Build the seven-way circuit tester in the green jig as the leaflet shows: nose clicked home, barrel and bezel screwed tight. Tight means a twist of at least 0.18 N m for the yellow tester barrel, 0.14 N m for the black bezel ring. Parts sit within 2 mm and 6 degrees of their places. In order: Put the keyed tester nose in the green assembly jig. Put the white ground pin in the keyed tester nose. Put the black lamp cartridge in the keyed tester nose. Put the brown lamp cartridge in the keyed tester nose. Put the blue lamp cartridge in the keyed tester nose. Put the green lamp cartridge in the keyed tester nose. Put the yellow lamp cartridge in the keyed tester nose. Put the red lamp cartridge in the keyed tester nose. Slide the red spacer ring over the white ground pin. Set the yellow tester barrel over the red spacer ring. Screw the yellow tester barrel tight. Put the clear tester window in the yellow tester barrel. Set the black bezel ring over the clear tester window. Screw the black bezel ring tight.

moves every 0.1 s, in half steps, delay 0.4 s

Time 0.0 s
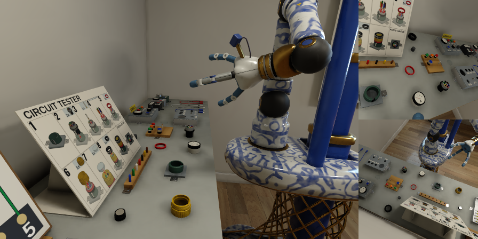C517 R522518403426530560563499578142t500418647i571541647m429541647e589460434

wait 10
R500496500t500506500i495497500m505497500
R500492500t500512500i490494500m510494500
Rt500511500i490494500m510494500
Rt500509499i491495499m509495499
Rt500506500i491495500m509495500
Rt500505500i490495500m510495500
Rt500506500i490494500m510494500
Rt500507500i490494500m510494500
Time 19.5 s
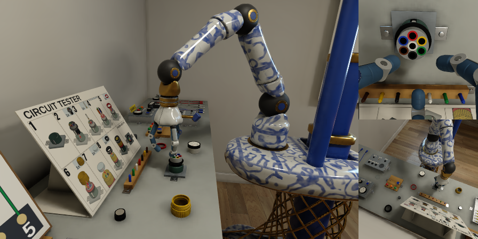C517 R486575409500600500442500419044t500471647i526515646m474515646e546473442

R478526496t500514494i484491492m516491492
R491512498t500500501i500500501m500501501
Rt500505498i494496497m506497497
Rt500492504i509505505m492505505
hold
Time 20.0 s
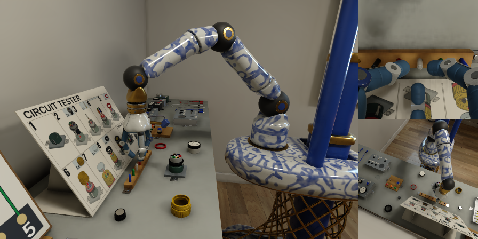C517 R466583406501600500441501420023t500480646i517510645m483510645e532486439

R502506501
R502518501
R500524500
R500524500t500501500i499500500
R500518500t500506500i496498500m504498500
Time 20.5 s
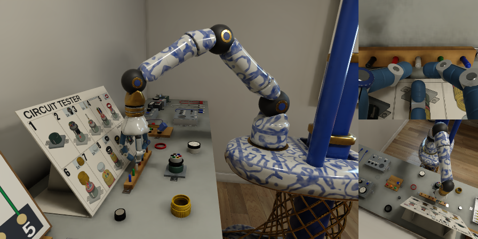C517 R465583406500600500441500420022t500481646i516509646m484509646e532486439

hold
Rt500505500i496497500m504497500
Rt500505500i496497500m504497500
Rt500505500i496497500m504497500
Rt500505500i495498500m505498500
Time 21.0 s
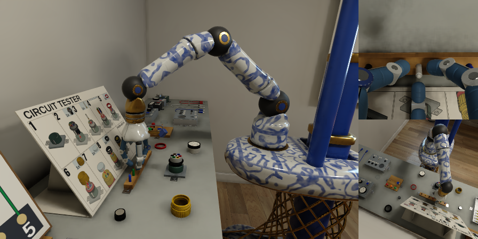C517 R465589406500600500441500420020t500483647i516509647m484509647e531488438

Rt500506500i495498500m505498500
Rt500505500i495498500m505497500
Rt500502499i496498498m503498498
Rt500505496i492495494m508495494
Rt500509494i487492491m513493491
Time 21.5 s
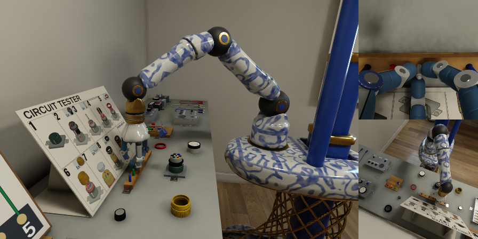C517 R465589406500600500441500420006t500490647i510506647m490506647e531488438

Rt500510494
R502488499t500509495i488494493
R502470501
R507450502
R513434502
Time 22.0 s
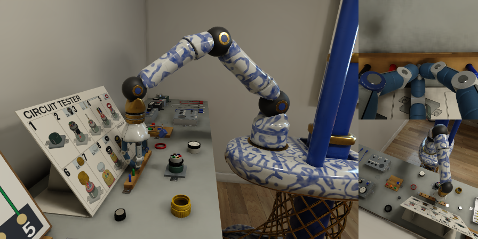C517 R465589406500600500441500420003t500492646i509505646m491505646e531488438

R533434505500508500500
R557446510500522500500
R579466512500536500500
R594486514499546498500
R596496515499548498500
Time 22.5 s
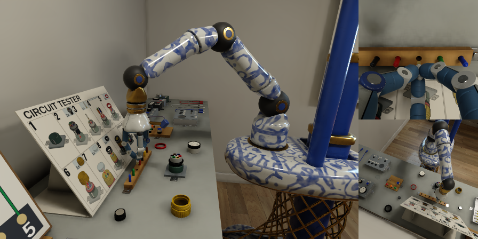C517 R469575407499600500439499421003t500492646i509505646m491505646e538480440

R590498515499546498500
R568506511499536498500
R539518505499520498500
R517518501499510498500
hold
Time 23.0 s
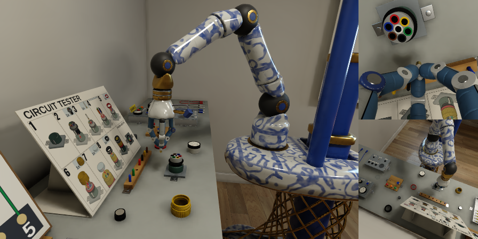C517 R493570411499600499412499452003t500492646i509505646m491505646e558467442

R502500501
hold
hold
R500502500
R500506500
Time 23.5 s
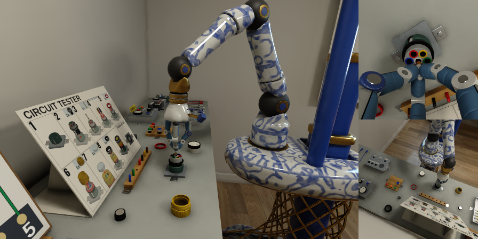C517 R499573411499600499408499461003t500492646i509505646m491505646e561465442

R500508500
R500508500
R500508500
R500508500
R500506500
hold
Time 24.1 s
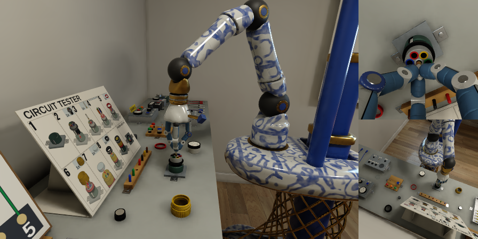C517 R499575411499600499408499461003t500492646i509505646m491505646e560466442

hold
R500500500
R500504500
R500508500
R500510500
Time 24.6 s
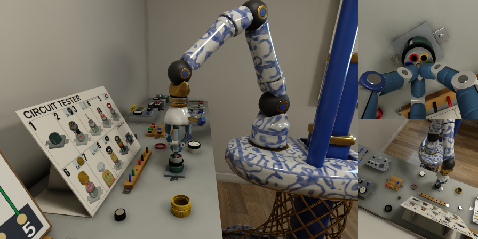C517 R499576411499600499408499461003t500492646i509505646m491505646e559466442

R500510500
R500510500
R500510500i487494493m513495493
hold
hold
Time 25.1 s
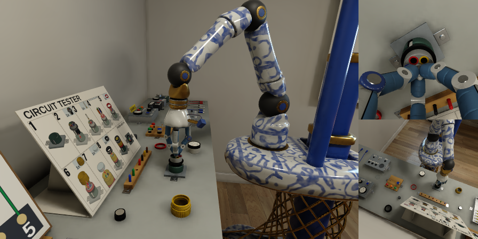C517 R499578411499600499408499461003t500492646i509505646m491505646e558467441

R500500500
hold
hold
hold
R500500500
hold
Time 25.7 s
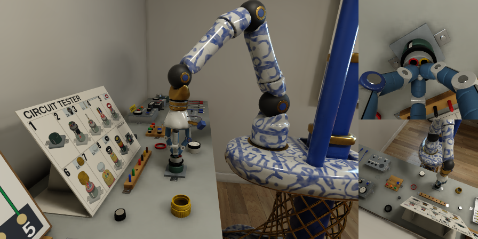C517 R499579411499600499408499461003t500492646i509505646m491505646e558467441

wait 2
Rt500507496m512495493
Rt500504498i494497497m506497497
Rt500499500i500500501m500500501
Ri501501500m499501500
Rt500498500i501501500m499501500
Rt500498500i502501499m498501499
Rt500497500i503502500m497502500
Rt500495500i504502500m496502500
Ri502502500m498501500
Rt500497500i501501500
Rt500498500
R500490500
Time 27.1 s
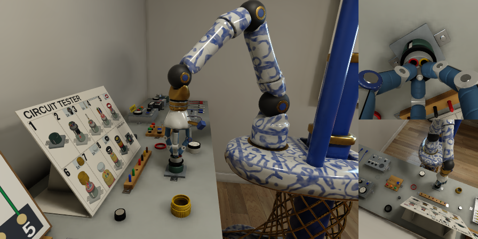C517 R499579411499600499408499461010t500488646i512507647m488507646e558467441

R498476501502500499500
R489468505502494499500
R474472510500486500500t500499500i501500500m499501500
R453482518499474498500i501501500m498501500
R431494527502462499500t500499500
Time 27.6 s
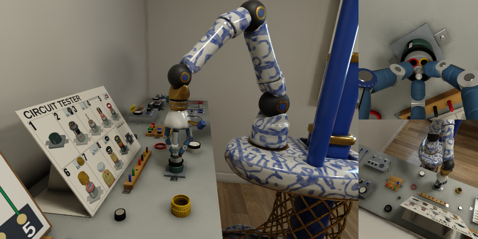C517 R499577411499600499408499461016t500484646i514508647m487508646e559466441

R415504531502454499500
R412508533500452500500
R419520530501460502500
R433540526501470502500
R453546518501482502500
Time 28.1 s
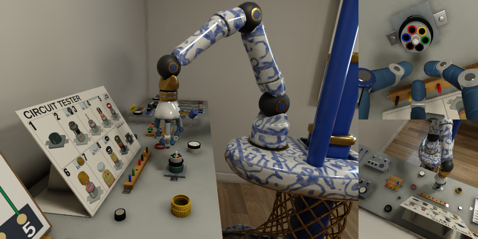C517 R484573417501600500423501436018t500483646i515509647m485509646e550471444

R474540510
R490524503
hold
R500500500
hold
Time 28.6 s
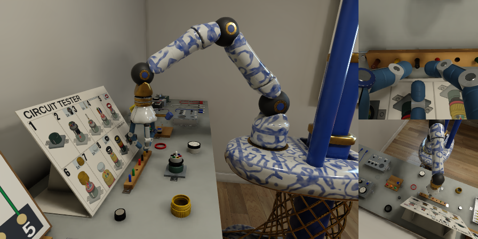C517 R468582423501600500441501420019t500483646i515509647m485509646e536481446

R500500500
R500508500
R500518500498500501500
R500524500
R498524501i499499500
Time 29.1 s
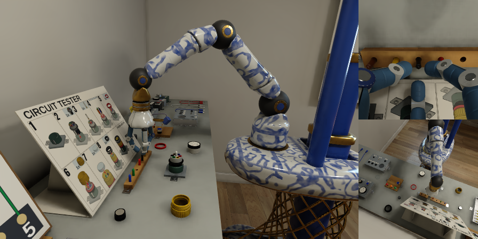C517 R467583423500600501440500420019t500483646i515509647m485509646e536481446

R500516500t500504500i496497500m504498500
R500506500
Rt500504500i495497500m504498500
Rt500504500i495497500m504498500
Rt500504500i495497500m504498500
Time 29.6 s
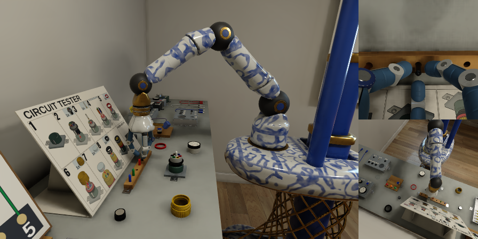C517 R467589423500600500440500420018t500483646i514509647m485509646e534483446

Rt500504500i495497499m504497500
Rt500501500i498499499m502499499
Rt500504498i493496496m506496496
Rt500507496i489494493m511494493
Rt500509494i487493491m512493492
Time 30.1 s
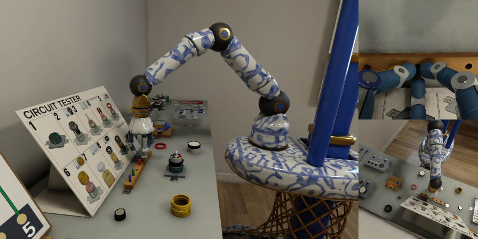C517 R467589423500600500440500420006t500489647i508505648m490506647e533483446

R500488500t500509495i488493492
R500468500
R506446498i489494493
R513428496
R532424488500510500500
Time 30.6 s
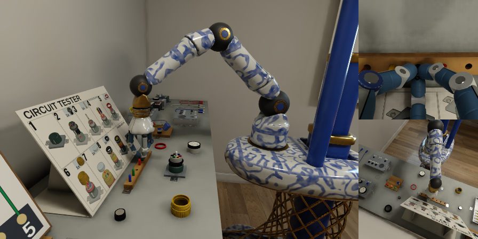C517 R467589423500600500440500420003t500490646i507504646m491505646e534483446

R556434479499526498500
R579456470499542498500
R593482462499552498500
R587498464499552498500
R573506472499544498500
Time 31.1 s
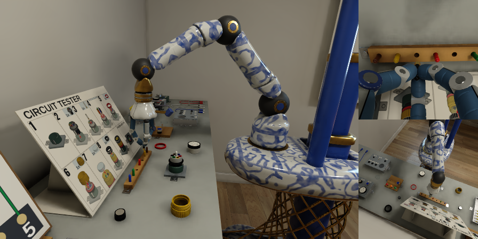C517 R474570420499600499433499426003t500490646i507503646m491505646e545474446

R547516482499530498500
R520528490
R505528496
hold
R500500500500500500500
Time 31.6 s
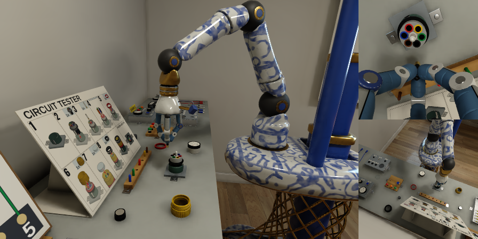C517 R494569412499600500409499457003t500490646i507503646m491505646e559466442

hold
hold
R500502500
hold
R498502499m510493493
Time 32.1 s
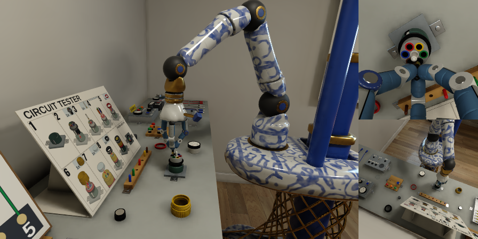C517 R495573412500600500408500460003t500490646i507503646m491505646e558467442

R498504499
R499506498
R500508500
R500508500
R500508500
R500508500
